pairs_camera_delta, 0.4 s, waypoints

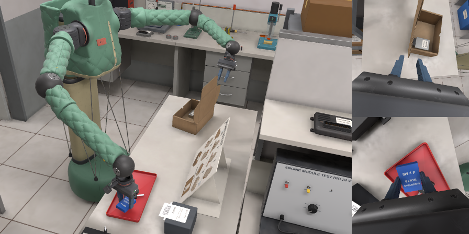R -215 371 1465, -4 84 55, -82 -34 46, 49. L 288 -235 2114, -32 95 3, -86 -31 40, 34. Base. Camera 1180, 4 -84 -55

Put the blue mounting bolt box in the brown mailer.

R: position x=+46 y=-84 z=+106 rotation rx=+1.0 ry=-13.8 rz=-9.1 grip=-5 | L: position x=-1 y=-1 z=+1
